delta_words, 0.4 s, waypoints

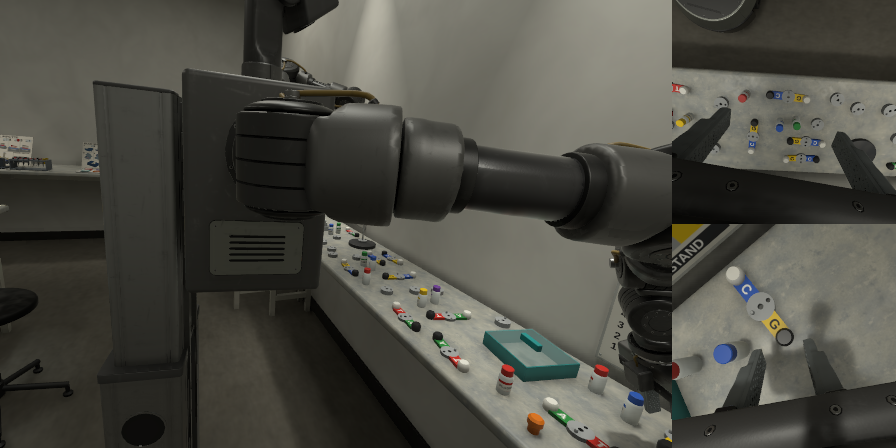R 590 394 463, 40 92 -1, -2 0 -100, 42. L 50 146 1160, 0 100 0, -26 0 97, 110. Base. Camera 467, 2 24 97, 100 -9 0

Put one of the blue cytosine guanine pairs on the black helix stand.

R right 21 down 46 near 1 cw 3 L left 1
